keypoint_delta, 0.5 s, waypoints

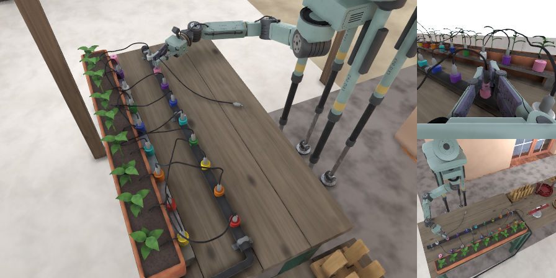R -210 754 1034, -60 4 -80, -80 -2 60, 11. Base. Camera 841, 0 78 63, 100 0 0

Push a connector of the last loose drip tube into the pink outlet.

R498517500492502506508502494 B500500500
